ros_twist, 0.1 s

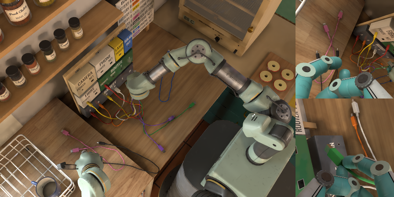R 628 -91 126, 47 -43 -77, -44 64 -63, 13, tips 0 27 100, 8 0 144, -8 0 144. L 486 339 298, 58 -27 -77, 70 -32 64, 21, tips 0 -28 102, 12 -7 146, -11 -7 146. Base. Camera 148 435 1333, 27 -36 -89, -77 -64 2

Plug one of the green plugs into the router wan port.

right_twist: {linear: {x: -0.006, y: 0.049, z: 0.066}, angular: {x: -0.12, y: 0.00, z: 0.62}}
right_gripper: {position: 0.011}
right_thumb: {thumb_x: 0.000, thumb_y: 0.000, thumb_z: 0.000}
right_index: {index_x: 0.000, index_y: 0.000, index_z: 0.000}
right_middle: {middle_x: 0.000, middle_y: 0.000, middle_z: 0.000}
left_twist: {linear: {x: 0.000, y: 0.000, z: 0.000}, angular: {x: 0.00, y: 0.00, z: 0.00}}
left_gripper: {position: 0.021}
left_thumb: {thumb_x: 0.000, thumb_y: 0.013, thumb_z: -0.020}
left_index: {index_x: 0.000, index_y: 0.000, index_z: 0.000}
left_middle: {middle_x: 0.000, middle_y: 0.000, middle_z: 0.000}
cmd_vel: {linear: {x: 0.000, y: 0.000}, angular: {z: 0.00}}
